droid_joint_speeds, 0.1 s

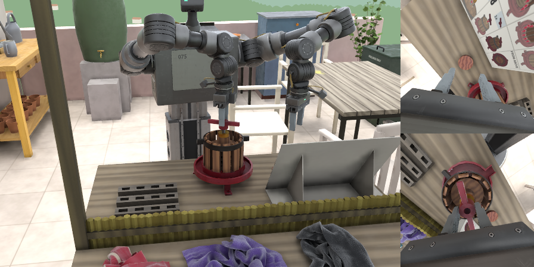R joints 117 -7 -97 113 -69 20 155, 361 44 251, 0 0 -100, -84 54 0, 36. L joints 125 47 -123 129 -70 14 28, 418 316 228, 0 0 -100, 64 -77 0, 56. Torso joints 749. Base. Camera 1662 -349 802, -89 21 -41, 23 97 -2

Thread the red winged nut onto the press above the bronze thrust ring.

[-0.01, 0.00, 0.00, 0.01, 0.00, -0.01, 0.04, 0.57, 0.00, 0.00, 0.00, 0.01, 0.00, 0.00, 0.01, 0.49, 0.000, 0.000, 0.000, 0.00]
